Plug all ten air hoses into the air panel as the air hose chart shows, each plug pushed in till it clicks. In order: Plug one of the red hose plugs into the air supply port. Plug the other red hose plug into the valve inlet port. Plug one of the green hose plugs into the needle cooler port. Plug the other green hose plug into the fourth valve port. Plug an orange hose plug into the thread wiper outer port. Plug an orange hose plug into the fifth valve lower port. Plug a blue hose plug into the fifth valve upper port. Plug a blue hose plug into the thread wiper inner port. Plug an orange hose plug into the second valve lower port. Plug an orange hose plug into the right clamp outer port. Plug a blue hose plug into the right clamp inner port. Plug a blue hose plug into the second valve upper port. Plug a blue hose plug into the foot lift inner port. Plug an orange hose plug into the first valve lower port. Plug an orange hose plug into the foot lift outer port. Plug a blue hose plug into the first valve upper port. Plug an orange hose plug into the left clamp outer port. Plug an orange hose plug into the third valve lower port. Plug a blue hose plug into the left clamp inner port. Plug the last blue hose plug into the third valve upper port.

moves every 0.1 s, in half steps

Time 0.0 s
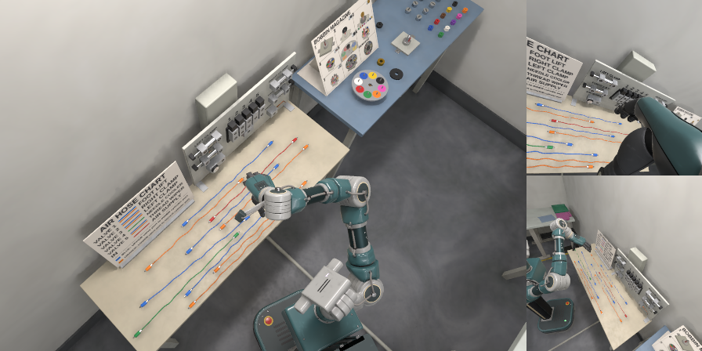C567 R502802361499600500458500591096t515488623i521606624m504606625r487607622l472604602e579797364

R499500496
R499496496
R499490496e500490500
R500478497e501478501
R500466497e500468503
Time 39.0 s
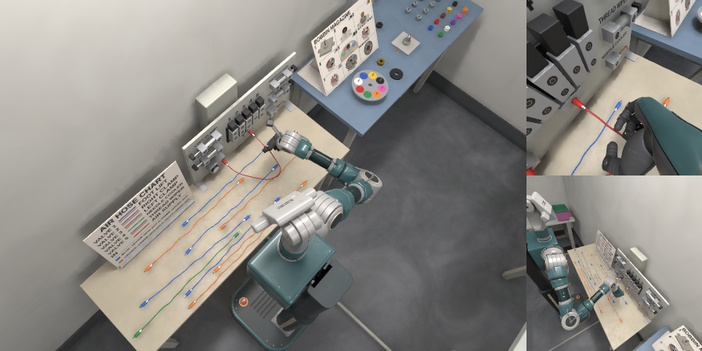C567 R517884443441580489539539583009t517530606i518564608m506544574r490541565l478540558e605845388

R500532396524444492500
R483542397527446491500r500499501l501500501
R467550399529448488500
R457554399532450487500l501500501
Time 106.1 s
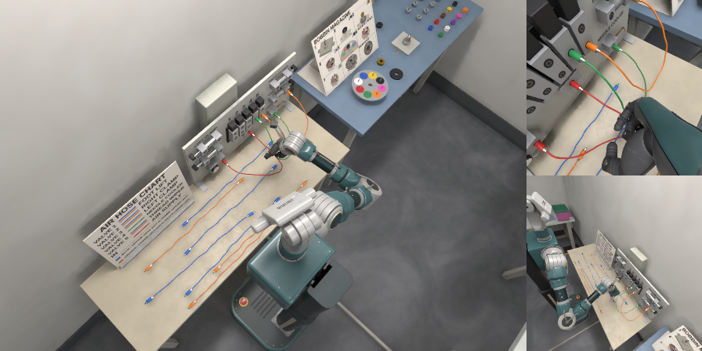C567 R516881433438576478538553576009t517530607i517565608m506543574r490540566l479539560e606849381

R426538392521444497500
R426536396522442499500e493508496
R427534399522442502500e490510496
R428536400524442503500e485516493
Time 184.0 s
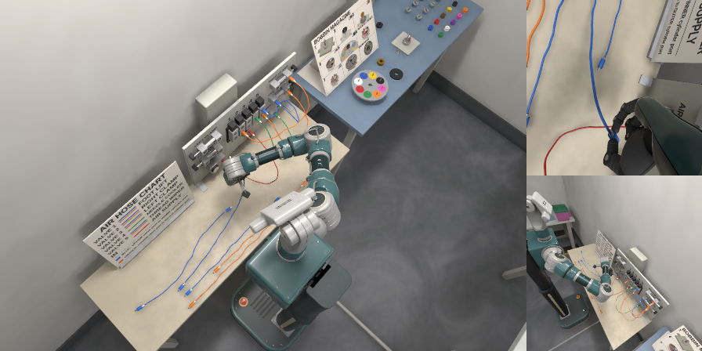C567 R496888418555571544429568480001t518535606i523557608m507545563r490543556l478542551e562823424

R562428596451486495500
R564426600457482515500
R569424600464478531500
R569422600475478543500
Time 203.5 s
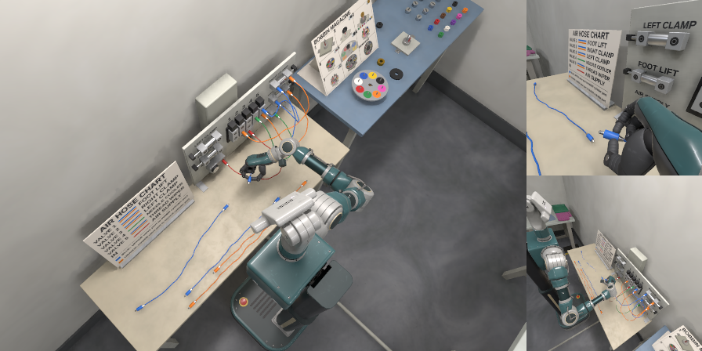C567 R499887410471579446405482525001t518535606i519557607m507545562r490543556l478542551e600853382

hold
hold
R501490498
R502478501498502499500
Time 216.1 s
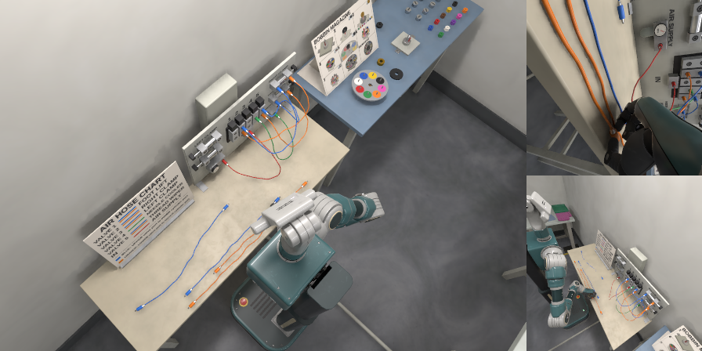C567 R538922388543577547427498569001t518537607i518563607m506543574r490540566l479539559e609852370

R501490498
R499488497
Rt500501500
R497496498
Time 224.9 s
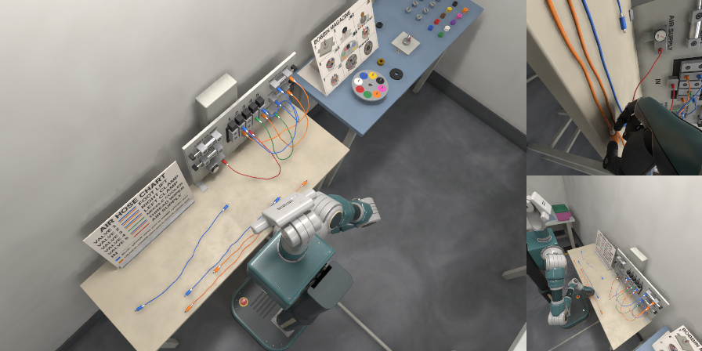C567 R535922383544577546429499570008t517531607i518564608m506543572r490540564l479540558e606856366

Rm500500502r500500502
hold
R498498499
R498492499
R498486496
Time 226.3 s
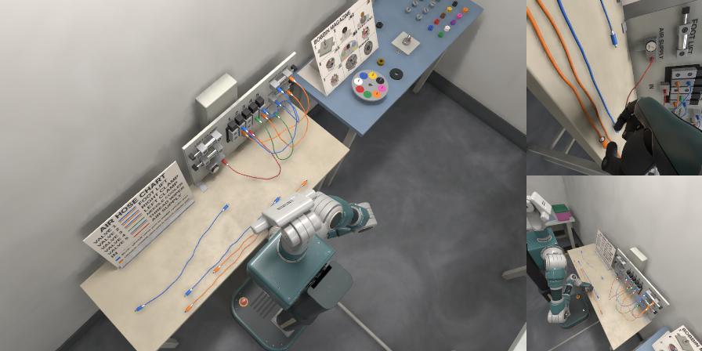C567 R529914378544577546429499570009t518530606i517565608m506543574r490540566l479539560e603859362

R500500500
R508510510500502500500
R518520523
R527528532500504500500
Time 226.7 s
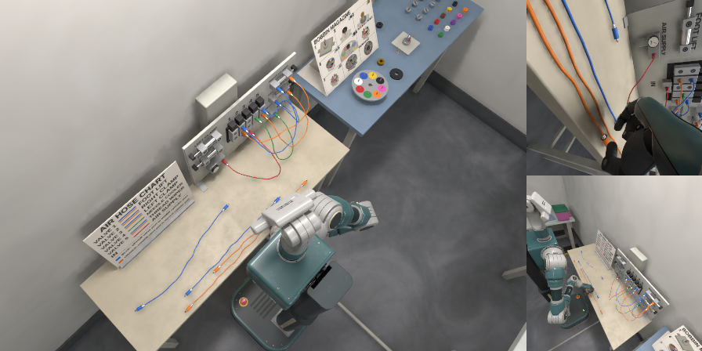C567 R532917381545577545430499571009t518530606i517565608m506543574r490540566l479539560e604858363

R527528532
R518530521e505490518
R506528509e498498511
R499520502
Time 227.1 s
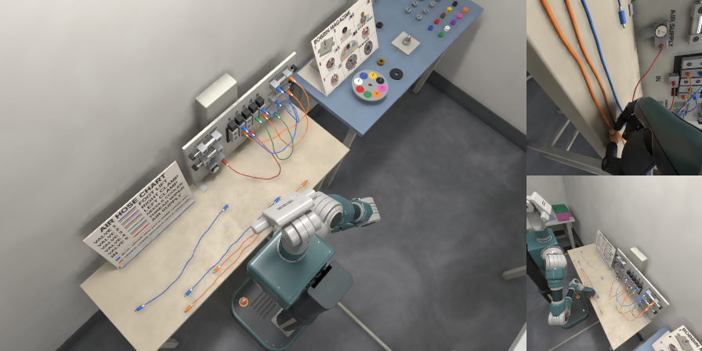C567 R535922385545577545430499572009t518530606i518564607m506543574r490540566l479539560e606856366

hold
R499506497498500499500
hold
hold
R501504498t500502500i500499501
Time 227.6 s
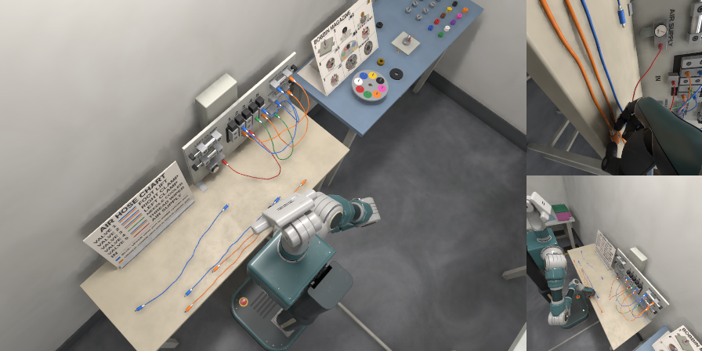C567 R535922385545577545431498572009t518530606i518564607m506543574r490540566l479539560e606856366

Rt500505500i501496501
R503504499
Ri501496500
Ri499500500
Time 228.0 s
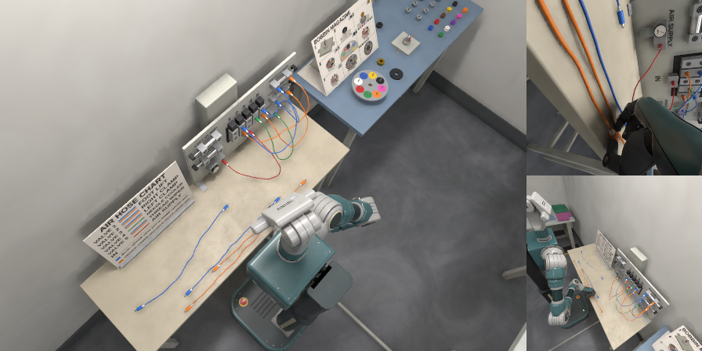C567 R535922385544578545430498572004t518534606i518562608m506543574r490540566l479539560e606856367

Rt500501500i500501500
Rt500501500
R502504497t500502500
R502498497t500502500
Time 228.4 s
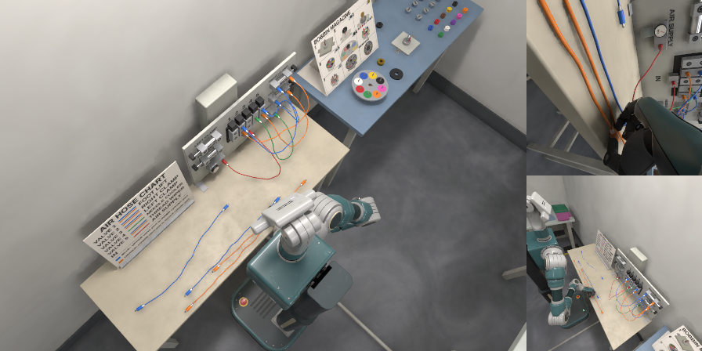C567 R535922385545578545430498572003t518535606i518564607m506543574r490540566l479539560e606856367

R500494496t500502500i500501501
R499490497
R497488498
R497490498
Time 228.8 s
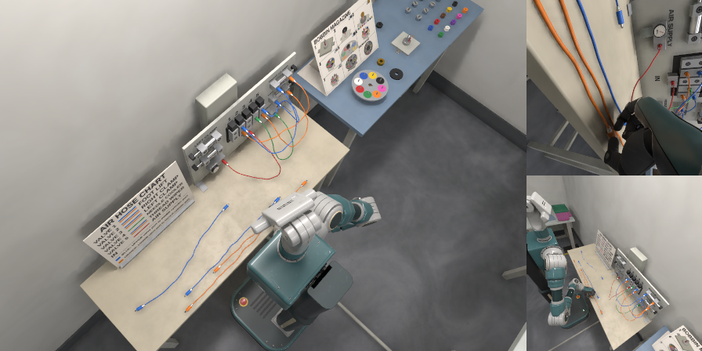C567 R535921384545577544431499572002t518537606i518564608m506543574r490540566l479539560e606855367

hold
Rt500499499i500496499l500500499
Rt500498500i500498500
Rt499501500i500495500
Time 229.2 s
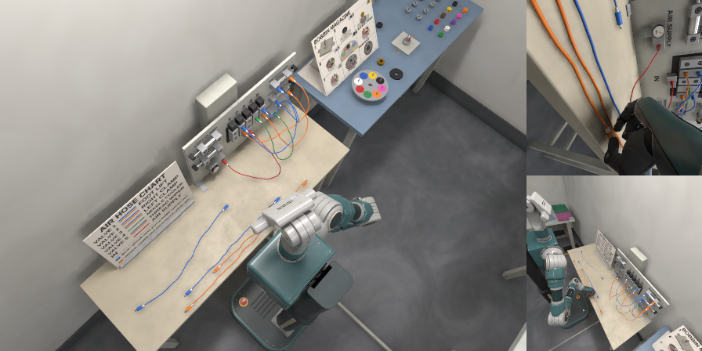C567 R535920384545577544431499572001t518537606i518562608m506543574r491540566l479539559e606855367

Rt500501501i501495501
R493502496i501495500l500500501
R487502494t500501501i501495500
R483504494t500498500i500498499
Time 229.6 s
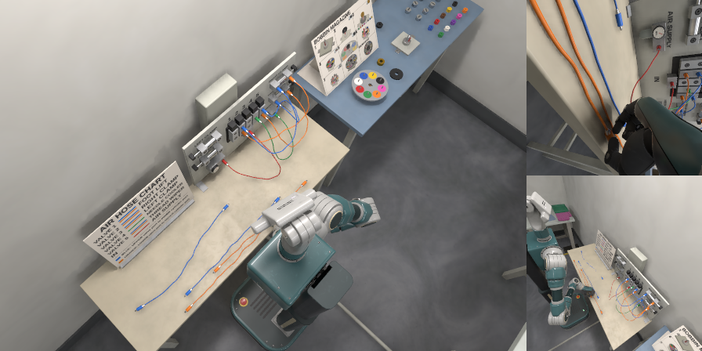C567 R534920384545577544431499572000t517537607i519558609m506543574r490540566l478539560e605856366

R484508495t501504496i501493496m500500498r500500498l500501498
R489508495t502511492i502489493m500500497r500500497l501500497
Rt503515490i503487491m500500497l501501497
Rt503515491i503487492m500500497r500500497l501501497
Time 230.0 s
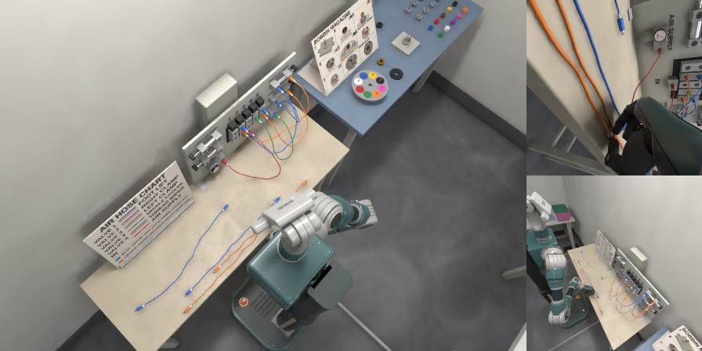C567 R532921383545577545431499572000t517535606i518557608m507543572r491540563l479539557e604858365

Rt503516491m500500497r500500497
Rt503514492i503488493
Rt501506497i501495497m500500501r500500501
Rt500499500i500501500l500499501
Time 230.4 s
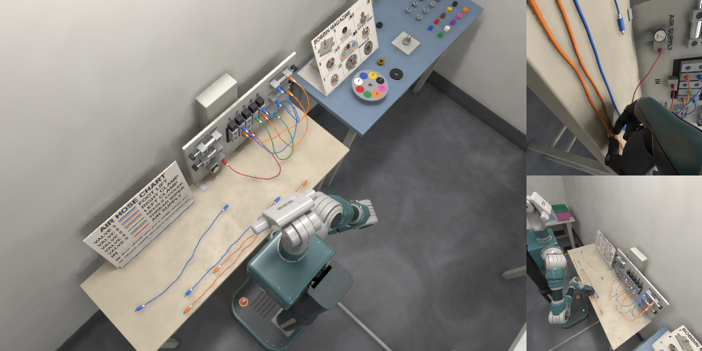C567 R532921383545577544431499572000t516535606i518557608m507543570r491540562l479540555e604858365

hold
Rt501497500i500502500
Rt500497500i499503500l500500501
Rt500495501i499505500
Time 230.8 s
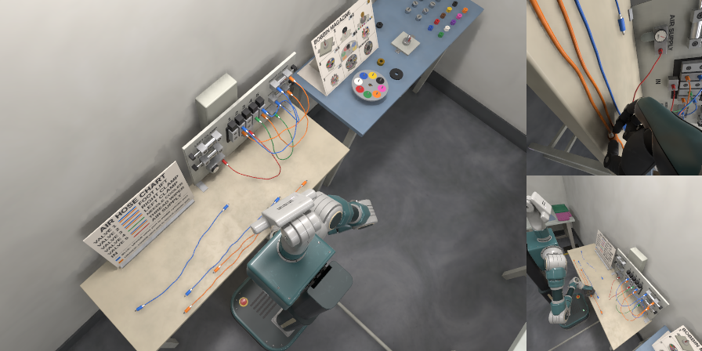C567 R532921383545577544430499572004t517533606i518560608m507543571r491540563l479539557e604858365

Rt500496500i499505500m500500502r500500502l500500502
hold
Rt501499500m500500502l500500502
Rt501500500m500500502r499500502
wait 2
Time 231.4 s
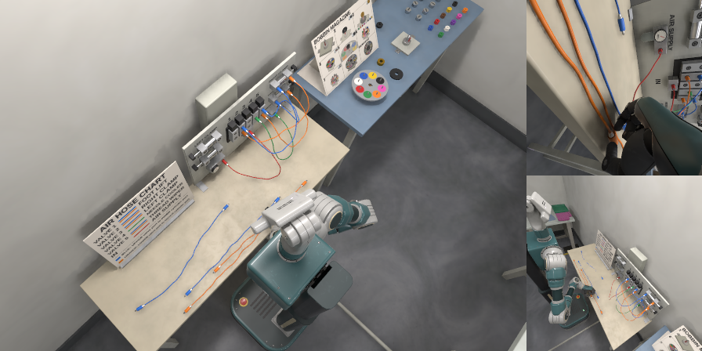C567 R532921383545577544431499572009t517530606i517564608m507543574r490540566l479539559e604858365

R498494499
R498486499
R491476492
R481472481
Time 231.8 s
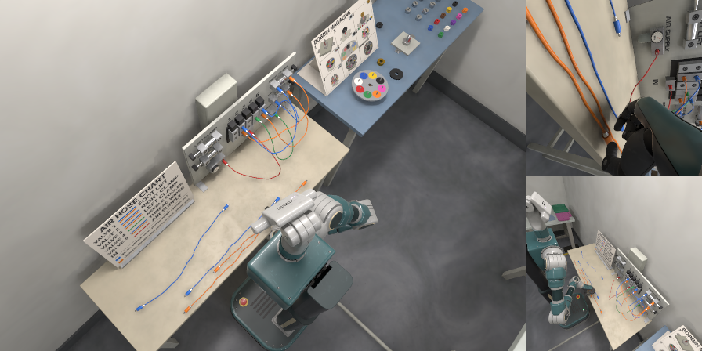C567 R531918382545577544431499572009t517530606i517564608m507543574r490540566l478539559e604858365

R472472473
R472476473
R481486481
hold
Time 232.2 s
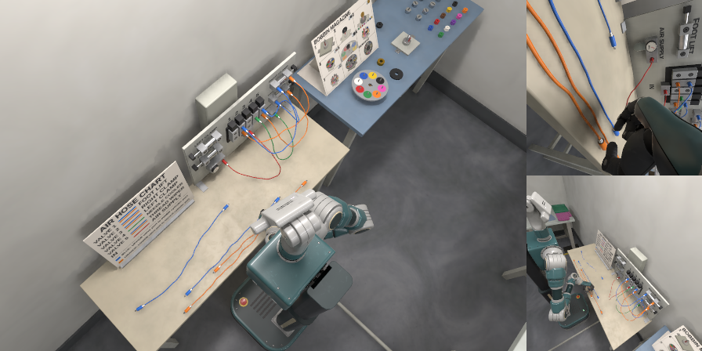C567 R527914378545577544431499572009t517530606i517564608m507543574r490540566l478539559e601861361

R498500499
hold
R500500500
R509508508
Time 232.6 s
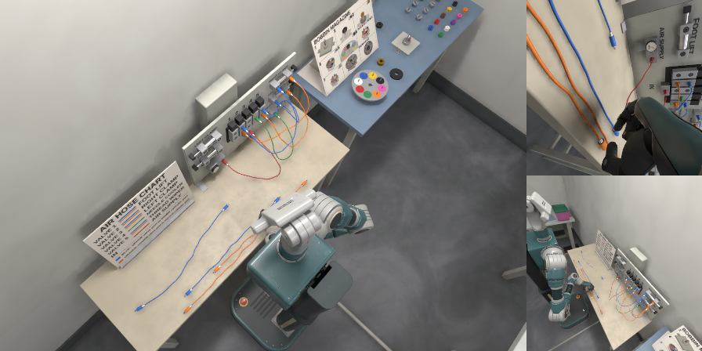C567 R527914378545577544431499572009t517530606i517564608m507543574r490540566l478539559e601861361

R520520520e514484523
R528528527
R527528529500502500500
R519530519
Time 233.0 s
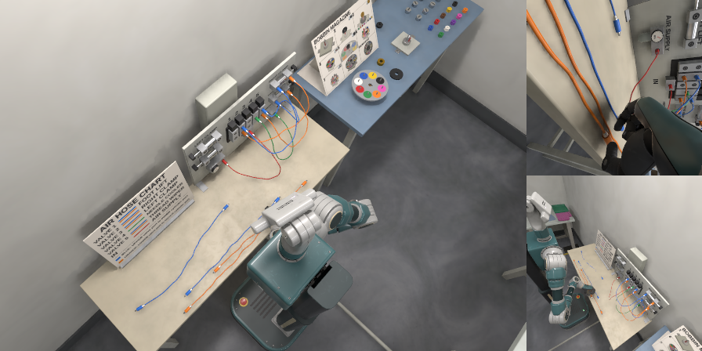C567 R532920384546577544431499573009t517530606i517564608m507543574r490540566l478539559e604858365

R509530508
R502522501
hold
Ri500501501
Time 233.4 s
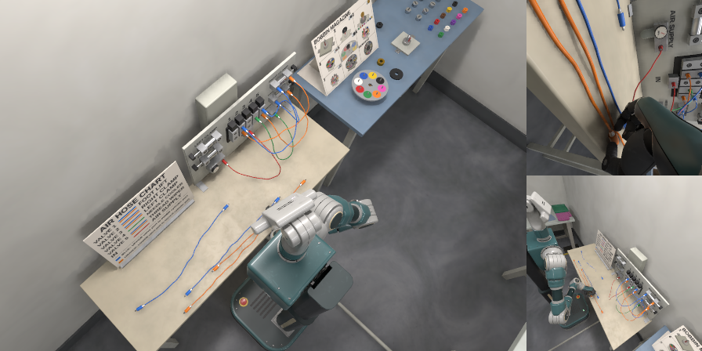C567 R533922385545577544431498573009t517530606i518564607m507543574r490540566l478539559e604858365

hold
hold
R501506498t500502500i500500501
R501504498t500505500i500496501
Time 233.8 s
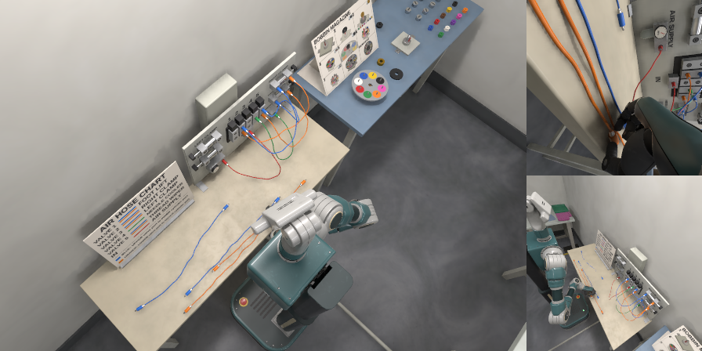C567 R533922385545577544431498573008t518530606i518564607m507543574r490540566l478539559e604858365

hold
hold
Rt500502500i500501501
hold
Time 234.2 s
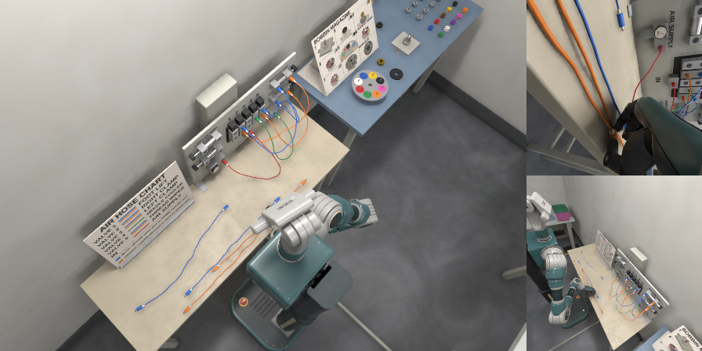C567 R533922385545577544431498573003t517535606i518562607m507543574r490540566l478539559e604857366

Rt500502500
Rt500502500
R501502498
R502496497t500502500
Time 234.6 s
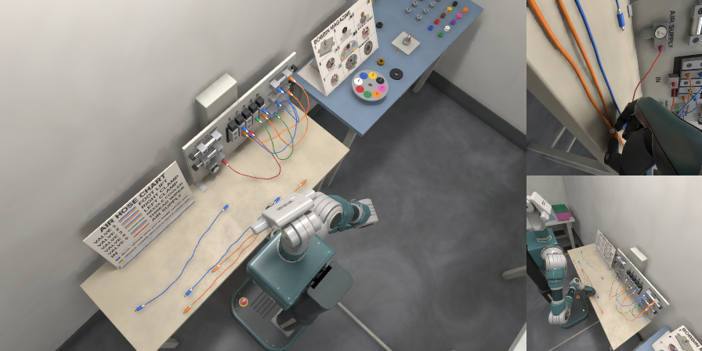C567 R533922385545578544431499573002t517537607i518563607m507543574r490540566l478539559e604857365

R499482494
R493468493499498497500
R479454496500494493500t500501500
R463450503497488486500
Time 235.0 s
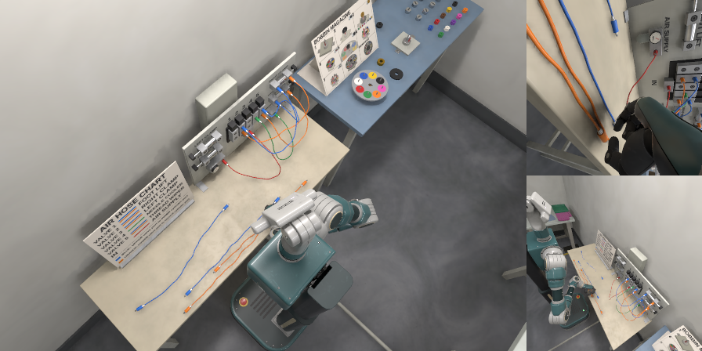C567 R531915384547576545429501571000t518538607i518564608m507543574r490540566l478539559e604857366

R442450513494478475500e454524528
R426454524493470467500t500501500e433530538
R415456536491464461500e419530546
R416456546490460460500e416522554
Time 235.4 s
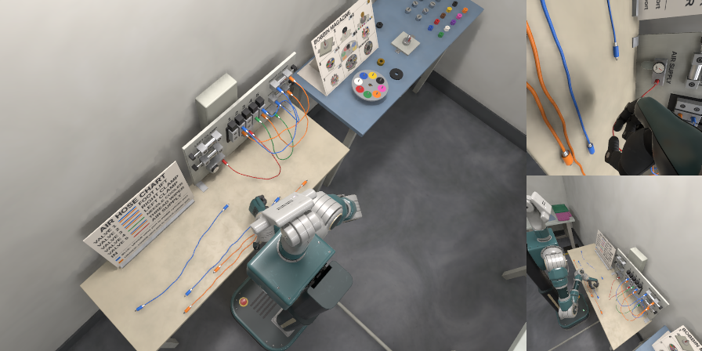C567 R516905390553567552419523553000t518539607i518563608m507543574r490540566l478539559e592863372

R426456557488458459500t500498499i500497499e426508564
R437458566487456461500t501504496i501492496m500500498r500500498l500500499
R449458577488454464500t500501500i501495500m499500500r501500500l500500501
R461458584488454466500i501496501
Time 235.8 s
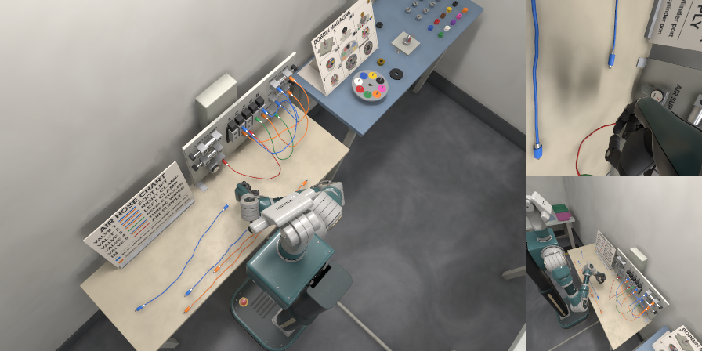C567 R503897405552557564416549524000t518540605i519558607m506543573r490540565l478539559e578863386

R476456587487452468500i500497502r500500501
R486452586488450471500t500501501i500496501
R502448582488450471500t500503500i500495500
R513444577488448474500t500501499i500498499
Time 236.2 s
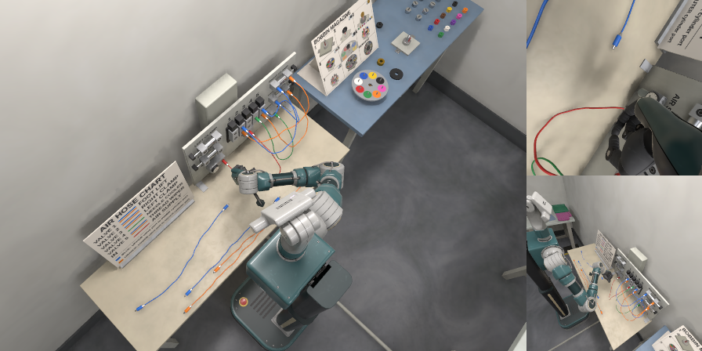C567 R501887424539553575426567491000t518541607i519554609m506543574r490540566l478539560e577852401

R514446575489446476500t501507496i502493496m501500498r500500498l501500498
R505452574490446479500t502512492i503488492m501500497r500500497l501500497
R485468573492450483500t502514491i503486491
R463480569492454486500t501510494i501490494m500500497r500500497l501500497
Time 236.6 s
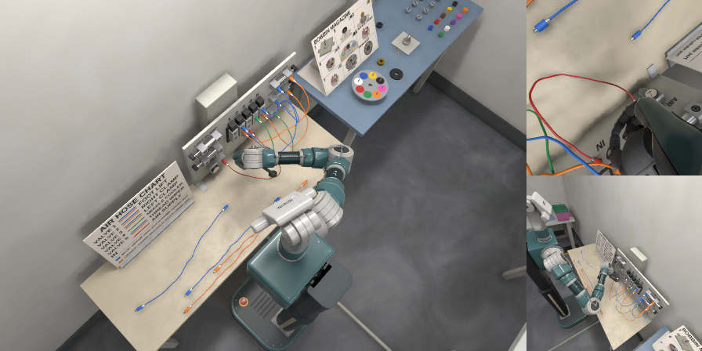C567 R499879440517554583445575463000t517542606i519553608m507543571r490540563l479539557e582838411

R454492558495464490500t501505497i501495497m500500497r500500497
R455496545497476493500t500501499i500498499m500500497l501500498
R470500526499488497500m500500497r500500497l500500498
R483500513i500499499r500501498
